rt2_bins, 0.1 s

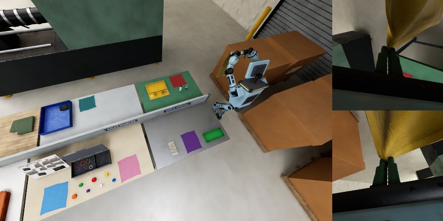R 633 -184 569, 62 0 -79, 14 98 11, 4. L 631 66 567, 61 -1 -79, -76 26 -59, 5. Base. Camera -539 1728 1829, 40 -20 -90, -36 -93 6

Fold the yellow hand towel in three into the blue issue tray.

0 128 128 128 128 128 128 241 128 128 128 128 128 128 241 154 129 128
